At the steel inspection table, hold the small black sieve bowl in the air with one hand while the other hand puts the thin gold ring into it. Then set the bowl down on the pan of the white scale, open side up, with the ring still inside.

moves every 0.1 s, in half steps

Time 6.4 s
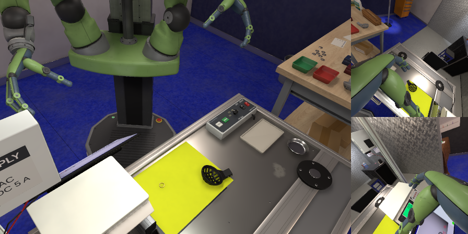C543 R421619386573559465453506412118t515472641i523610644m506610644e370527499 L545588438472563428406466507118t515527641i523390644m506390644e502524568

R499498502 L499498502m500501500
L499500496500502500500t500495502i500506500m500506500
L497500482503504499500t500489502i500512500m500512500
L493506458507508498500t500489502i500512500m500512500
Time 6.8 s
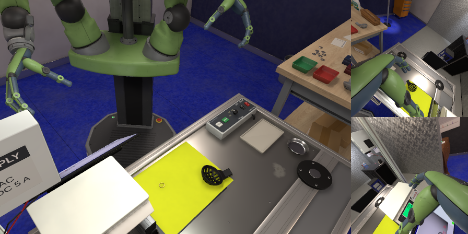C543 R421619386573559465453506412118t515472641i523610644m506610644e370527499 L544588436471564429406467508106t515520643i523399644m506399644e503524567

L487512430510514495500t500492503i500512500m500512500
L481524405515518494500t500490500i500512500m500512500
L475536391517522493500i500512500m500512500
L470552387518524491500t500495498i500512500m500512500
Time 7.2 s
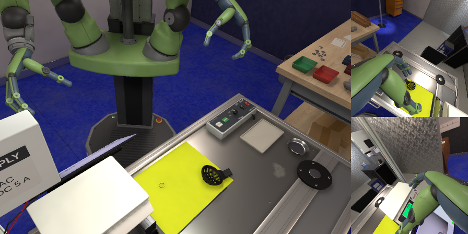C543 R421619386573559465453506412118t515472641i523610644m506610644e370527499 L540594420466572439406469516079t515508644i523414644m506414644e511519551

L468564393518526491500t500495500i500512500m500512500
L470564412515522492500t500493499i500512500m500512500
L477554437512518496500t500491499i500512500m500512500
L482544458508512496500t500493500i500512500m500512500
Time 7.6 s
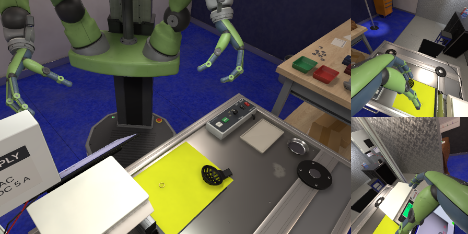C543 R421619386573559465453506412118t515472641i523610644m506610644e370527499 L535605405462579451408471525059t515503644i523429644m506429644e526519530

L484540467505512497500t500491501i500505500m500505500e601526449
L485538470505510497500t500488502i500505500m500505500e635544448
L484542465508512496500t500488501i500503500m500503500e662566438
L484548461508512496500t500488501e654580425
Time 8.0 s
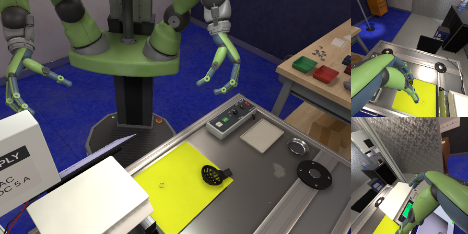C543 R421619386573559465453506412118t515472641i523610644m506610644e370527499 L533612399461582458409472530038t515489646i523436644m506436644e548526521

L478558459510514495500t500498500i500503499e622584412
L473570455513516494500t500490501i499508497m500504498e594584401
L468586449515520492500t499496500i500499500m501500500e573590387
L463602446517524493500t500492501i500502500m500502500e558596376
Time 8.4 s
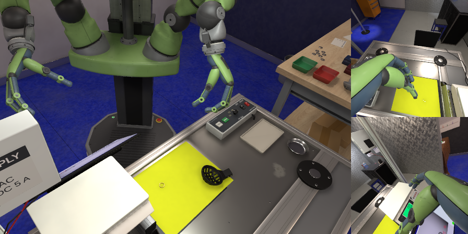C543 R421619386573559465453506412118t515472641i523610644m506610644e370527499 L528626391460586469412472537027t515481647i523439643m506438643e567541504

L461614447518526491500t500501500i501496502m500498501e542598375
L461616451518526491500i500498501e525596382
L460616455518526489500e510594387
L461618460520526492500e499594394
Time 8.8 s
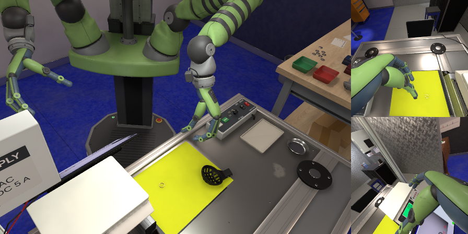C543 R421619386573559465453506412118t515472641i523610644m506610644e370527499 L521647383461591486417472548030t515481647i523437644m506437644e573558483

L459620463520528492500e489594399
L461622466520528492500e483594406
L461622470518528489500e475594411
L462622475518526489500e469594416
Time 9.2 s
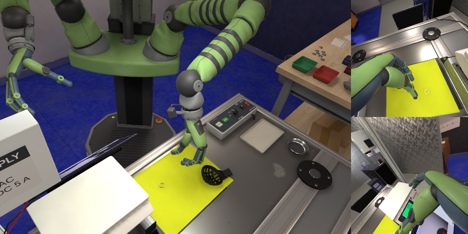C543 R421619386573559465453506412118t515472641i523610644m506610644e370527500 L516667378464593503424469557030t515482647i523437644m506437644e570575466

L461624479520526490500e463594422
L461620483520526492500e458590429
L463612490517524493500e457582439
L470592494513520494500e465570455
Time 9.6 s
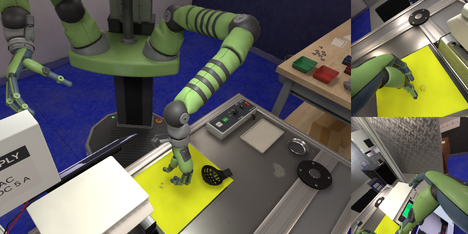C543 R421619386573559465453506412118t515472641i523610644m506610644e370527500 L509691375472594521433465565030t515482647i523437644m506437644e563591453

L477566499508514494500
L487540500506510496500
hold
hold
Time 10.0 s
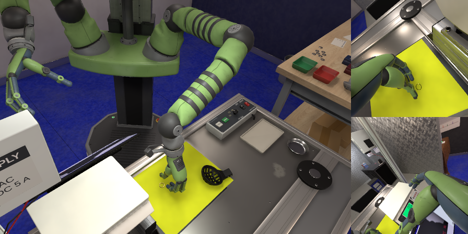C543 R421619386573559465453506412118t515472641i523610644m506610644e370527500 L506698375475593526436464568030t515482647i523437644m506437644e559597448

hold
hold
L499498502
hold
L499496504
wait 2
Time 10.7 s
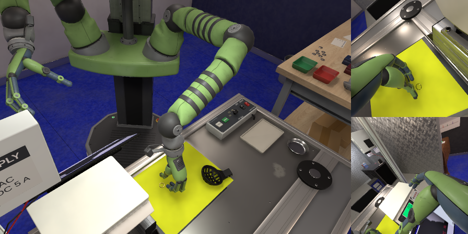C543 R421619386573559465453506412118t515472641i523610644m506610644e370527500 L506698376475593526436464568030t515482647i523437644m506437644e559597448

hold
hold
L496500501
L494504500
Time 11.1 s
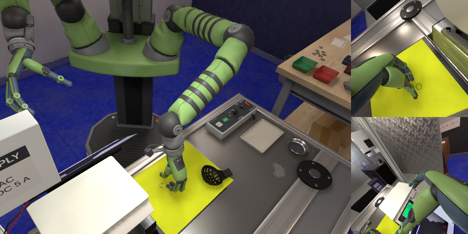C543 R421619386573559465453506412118t515472641i523610644m506610644e370527500 L506698376475593526436464568030t515482647i523437644m506437644e559597448

L490506499
L490506499
L490504499
L490504499
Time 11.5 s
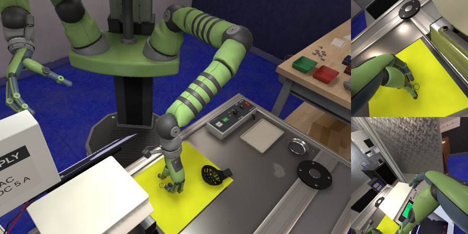C543 R421619386573559465453506412118t515472641i523610644m506610644e370527500 L505700375475593526436464568030t515482647i523437644m506437644e558598447

L490504499
L489506501
L493506502
L497508503
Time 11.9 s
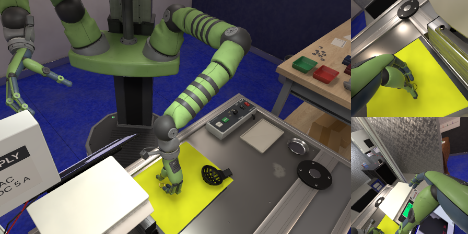C543 R421619386573559465453506412118t515472641i523610644m506610644e370527500 L503701375475593526436464568030t515482647i523437644m506437644e557599447

L499508502
L499508502
L500506500
L499506502
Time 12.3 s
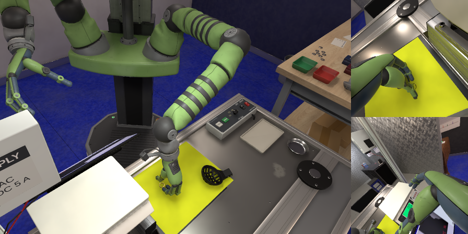C543 R421619386573559465453506412118t515472641i523610644m506610644e370527500 L503702375475593526436464568030t515482647i523437644m506437644e556600446

L499506502
L499508502
L499508502
L502506501
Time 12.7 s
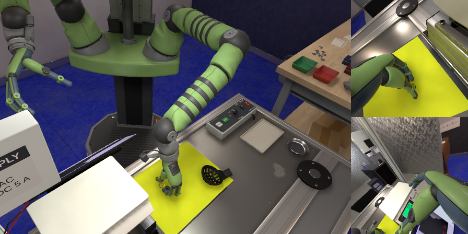C543 R421619386573559465453506412118t515472641i523610644m506610644e370527500 L503704375475593526436464568029t515482647i523438644m506437643e556601446

L499498502
hold
Li501498501
Li501498500
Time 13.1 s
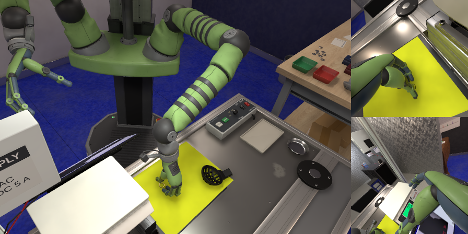C543 R421619386573559465453506412118t515472641i523610644m506610644e370527500 L503704375475593526436464568029t515482647i523438644m506437643e556601446

hold
Li500498500
hold
hold
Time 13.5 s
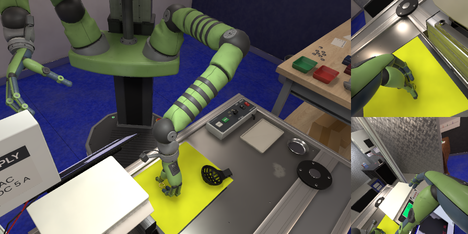C543 R421619386573559465453506412118t515472641i523610644m506610644e370527500 L503704375475593526436464568030t515482647i523437643m506437644e556601446

L501500503
L501502503
L502502501
L505504497i500498501
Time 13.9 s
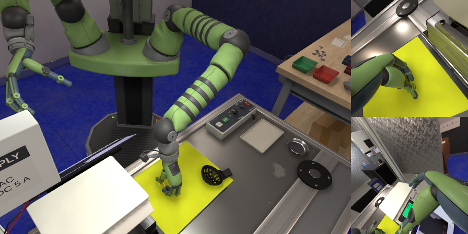C543 R421619386573559465453506412118t515472641i523610644m506610644e370527500 L503704375475593526436464568030t515482647i523437643m506437643e556601446

L511504493
L515504488
L517502487m500498501
L515500488
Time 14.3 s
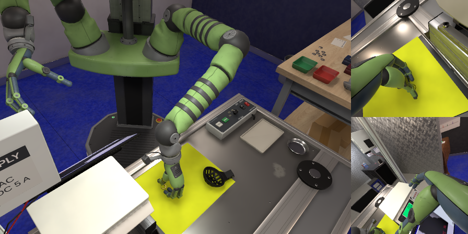C543 R421619386573559465453506412118t515472641i523610644m506610644e370527500 L505704372475593526436464568029t515482647i523438643m506438643e556601446

L509498491i500496502m500497502
L504496495i500496502
L498496499i500496501
L494496504i501496501
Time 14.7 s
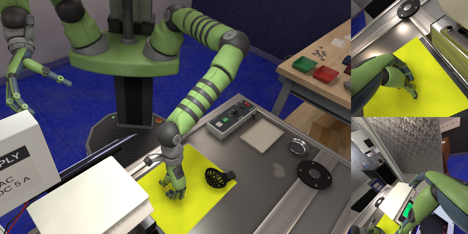C543 R421619386573559465453506412118t515472641i523610644m506610644e370527500 L506704371475593526436464568031t515482647i523436644m506436645e556601446

L491498509
L487500515m501499499
L484500518i500499500m500501499
L480500521
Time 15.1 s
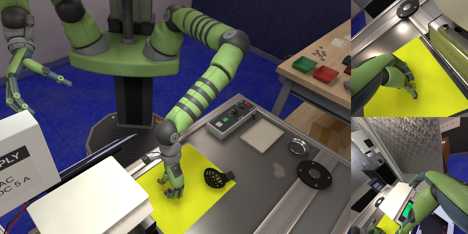C543 R421619386573559465453506412118t515472641i523610644m506610644e370527500 L504703373475593526436464568032t515482647i523435644m506435644e556601446

L479500525i500499500
L477500526i501500500
L476500528i501500500
L474498527i500501500e498500499
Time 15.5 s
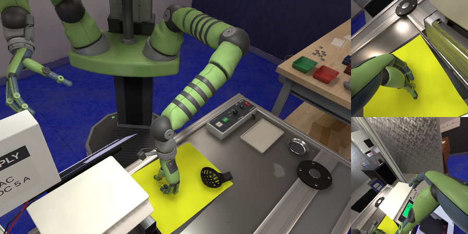C543 R421619386573559465453506412118t515472641i523610644m506610644e370527500 L501704377475593526436464568031t515482647i524435644m506436644e555599446

L474498527
L474498527
L474498527
L474498527
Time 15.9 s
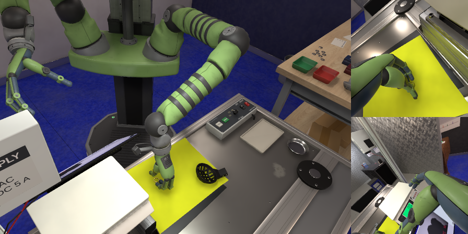C543 R421619386573559465453506412118t515472641i523610644m506610644e370527500 L497704381475593526436464568031t515482647i523436644m506436644e555598446

L474498527i500501500
L476498528
L476498528
L477498526
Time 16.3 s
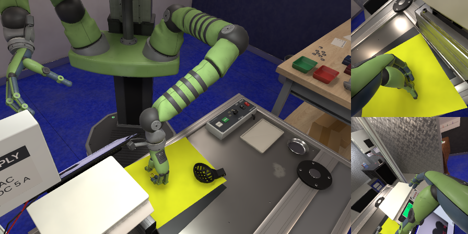C543 R421619386573559465453506412118t515472641i523610644m506610644e370527500 L492704386475593526436464568030t515482647i523437644m506436644e554597446

L477498526
L477498526e497504497
L477498526
L479498525
